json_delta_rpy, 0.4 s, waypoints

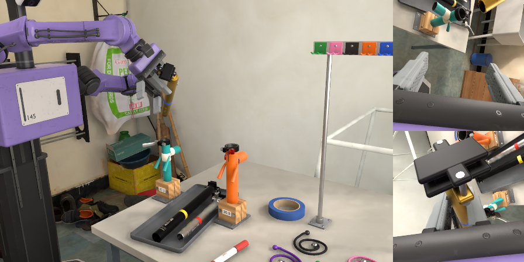R 656 50 413, 42 50 -76, -20 -77 -61, 27. L 410 244 306, 44 -62 -65, -8 -74 66, 94. Camera 1297 -811 576, -52 81 -27, 85 53 -3

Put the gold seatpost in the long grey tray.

{"right": {"position": {"x": 20.6, "y": -28.5, "z": -51.8}, "rotation": {"roll": 1.3, "pitch": 19.5, "yaw": -19.1}, "grip": 0.00}, "left": {"position": {"x": -0.5, "y": 0.1, "z": 0.0}}}
